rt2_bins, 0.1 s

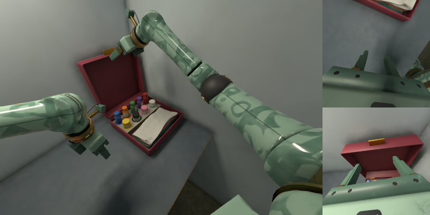R 736 -121 381, 70 45 -56, 55 -83 2, 92. L 440 58 164, 5 -8 -99, -84 -55 0, 46. Camera 150 -36 565, 68 -32 -66, -43 -90 0

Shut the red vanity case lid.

0 131 129 130 133 126 122 34 127 129 128 130 129 130 148
